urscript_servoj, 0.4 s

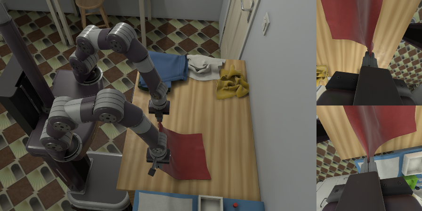R joints -4 27 32 97 0 24 -87, 434 -166 990, 1 0 -100, 100 0 1, 5. L joints -19 27 26 101 -1 24 -69, 414 68 1002, 2 0 -100, -100 -1 -2, 3. Torso joints 826. Base. Camera 490 -632 2140, -7 56 -83, 99 11 -1
servoj([-0.0613, 0.4642, 0.5519, 1.6903, 0.0071, 0.4219, -1.5204]) # right
rq_move(240) # right
servoj([-0.3345, 0.4773, 0.4587, 1.7669, -0.0161, 0.4173, -1.2096]) # left
rq_move(248) # left
set_torso([0.826])
set_base([0.000, 0.000, 0.0000])

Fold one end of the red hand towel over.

servoj([-0.0692, 0.4692, 0.6523, 1.7715, -0.0038, 0.2536, -1.5026]) # right
rq_move(236) # right
servoj([-0.3769, 0.4900, 0.5629, 1.8493, 0.0059, 0.2335, -1.1873]) # left
rq_move(250) # left
set_base([0.000, 0.000, -0.0001])
